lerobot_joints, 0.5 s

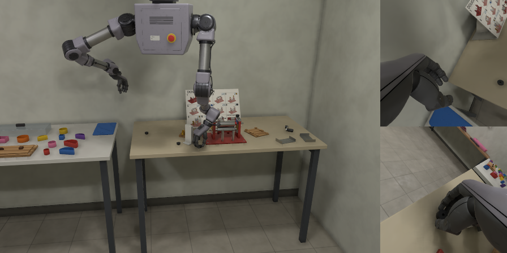R joints -18 -2 76 28 -82 -136, 116 -189 16, 0 0 -100, -59 81 0, 20, tips 15 29 125, 22 64 126, 5 65 125, -11 40 65, -27 38 59. L joints -46 62 126 25 -32 26, 318 385 311, 1 0 -100, -94 34 -1, 31, tips 15 -24 124, 23 -70 125, 5 -70 125, -13 -70 121, -33 -71 109. Torso joints 762. Base. Camera -1744 -383 822, 93 13 -34, 14 -99 0
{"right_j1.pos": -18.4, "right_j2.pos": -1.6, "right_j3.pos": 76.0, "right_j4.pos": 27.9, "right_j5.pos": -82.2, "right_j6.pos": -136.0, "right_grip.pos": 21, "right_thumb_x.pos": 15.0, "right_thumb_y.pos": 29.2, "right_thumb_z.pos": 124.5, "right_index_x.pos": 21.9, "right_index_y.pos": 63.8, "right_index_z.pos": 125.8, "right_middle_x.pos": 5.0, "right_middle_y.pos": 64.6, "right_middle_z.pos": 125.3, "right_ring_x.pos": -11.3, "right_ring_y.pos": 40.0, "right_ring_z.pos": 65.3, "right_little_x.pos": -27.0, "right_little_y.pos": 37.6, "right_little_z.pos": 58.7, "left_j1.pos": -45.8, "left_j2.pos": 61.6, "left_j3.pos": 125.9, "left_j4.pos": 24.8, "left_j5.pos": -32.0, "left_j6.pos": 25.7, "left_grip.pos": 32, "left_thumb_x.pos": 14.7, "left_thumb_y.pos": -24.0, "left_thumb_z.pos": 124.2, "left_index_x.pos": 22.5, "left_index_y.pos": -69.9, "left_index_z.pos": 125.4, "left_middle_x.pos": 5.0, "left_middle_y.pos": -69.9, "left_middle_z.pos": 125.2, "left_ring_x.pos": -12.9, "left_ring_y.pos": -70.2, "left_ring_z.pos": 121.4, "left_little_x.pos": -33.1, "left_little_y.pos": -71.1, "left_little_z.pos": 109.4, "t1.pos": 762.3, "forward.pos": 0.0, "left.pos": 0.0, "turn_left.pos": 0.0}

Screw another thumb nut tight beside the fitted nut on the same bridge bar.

{"right_j1.pos": -19.7, "right_j2.pos": -1.7, "right_j3.pos": 79.6, "right_j4.pos": 27.7, "right_j5.pos": -84.1, "right_j6.pos": -135.0, "right_grip.pos": 4, "right_thumb_x.pos": 16.2, "right_thumb_y.pos": 46.4, "right_thumb_z.pos": 119.1, "right_index_x.pos": 20.9, "right_index_y.pos": 52.7, "right_index_z.pos": 122.6, "right_middle_x.pos": 5.0, "right_middle_y.pos": 55.5, "right_middle_z.pos": 122.1, "right_ring_x.pos": -11.4, "right_ring_y.pos": 40.0, "right_ring_z.pos": 59.5, "right_little_x.pos": -27.1, "right_little_y.pos": 37.6, "right_little_z.pos": 54.1, "left_j1.pos": -45.8, "left_j2.pos": 61.5, "left_j3.pos": 125.9, "left_j4.pos": 24.8, "left_j5.pos": -32.1, "left_j6.pos": 25.7, "left_grip.pos": 32, "left_thumb_x.pos": 14.6, "left_thumb_y.pos": -24.1, "left_thumb_z.pos": 124.2, "left_index_x.pos": 22.2, "left_index_y.pos": -69.9, "left_index_z.pos": 125.4, "left_middle_x.pos": 5.0, "left_middle_y.pos": -69.4, "left_middle_z.pos": 125.2, "left_ring_x.pos": -12.4, "left_ring_y.pos": -70.3, "left_ring_z.pos": 121.4, "left_little_x.pos": -32.9, "left_little_y.pos": -71.3, "left_little_z.pos": 109.4, "t1.pos": 762.3, "forward.pos": 0.0, "left.pos": 0.2, "turn_left.pos": 0.0}
